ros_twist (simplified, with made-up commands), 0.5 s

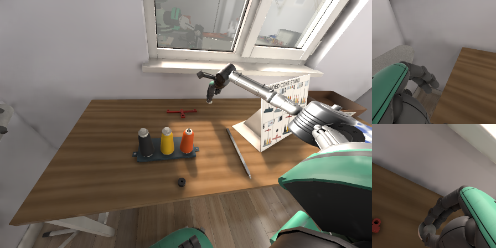R 633 -475 92, 2 0 -100, 85 -52 2, 10, tips 16 33 124, 24 57 125, 6 59 126, -10 41 57, -22 41 51. L 522 224 256, 21 -43 -88, -91 -41 -1, 58, tips 15 -10 125, 24 -83 126, 6 -83 126, -10 -40 66, -22 -40 59. Base. Head -28 34. Camera 164 -41 475, 61 -38 -69, -45 -89 9

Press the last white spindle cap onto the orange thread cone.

right_twist: {linear: {x: -0.064, y: 0.166, z: 0.080}, angular: {x: -0.01, y: 0.01, z: 0.67}}
right_gripper: {position: 0.000}
right_thumb: {thumb_x: 0.000, thumb_y: 0.000, thumb_z: 0.000}
right_index: {index_x: 0.000, index_y: 0.000, index_z: 0.000}
right_middle: {middle_x: 0.000, middle_y: 0.000, middle_z: 0.000}
right_ring: {ring_x: 0.000, ring_y: 0.000, ring_z: 0.000}
right_little: {little_x: 0.000, little_y: 0.000, little_z: 0.000}
left_twist: {linear: {x: 0.000, y: 0.000, z: 0.000}, angular: {x: 0.00, y: 0.00, z: 0.00}}
left_gripper: {position: 0.058}
left_thumb: {thumb_x: 0.000, thumb_y: 0.000, thumb_z: 0.000}
left_index: {index_x: 0.000, index_y: 0.000, index_z: 0.000}
left_middle: {middle_x: 0.000, middle_y: 0.000, middle_z: 0.000}
left_ring: {ring_x: 0.000, ring_y: 0.000, ring_z: 0.000}
left_little: {little_x: 0.000, little_y: 0.000, little_z: 0.000}
cmd_vel: {linear: {x: 0.000, y: 0.000}, angular: {z: 0.000}}
head: {pan: 0.00, tilt: 0.00}
